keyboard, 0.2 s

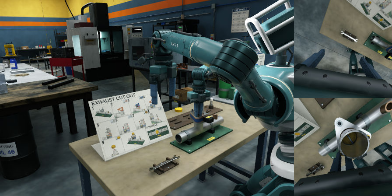R 254 400 1033, 0 100 -1, 96 0 27, 13. L 55 219 751, 0 100 0, 60 0 80, 110. Base. Camera 554, -1 28 96, 100 4 0

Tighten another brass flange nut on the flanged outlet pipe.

R> a2 e22 x3
